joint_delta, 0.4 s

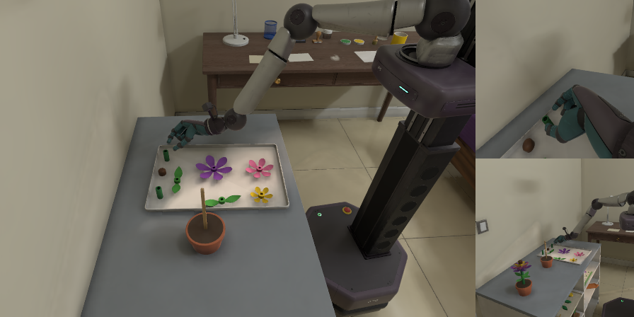R joints 34 101 33 58 -6 -38 35, 763 -158 856, 77 35 -54, 41 -91 0, 18, tips 15 24 124, 15 70 126, 6 44 74, -10 40 66, -21 39 60. Torso joints 884. Base. Camera 710 676 1533, -15 -72 -68, -98 19 2

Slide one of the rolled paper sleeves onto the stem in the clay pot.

R450548501394527545486500t499500501i500500500m500500500r500500501l500500500 B500500500
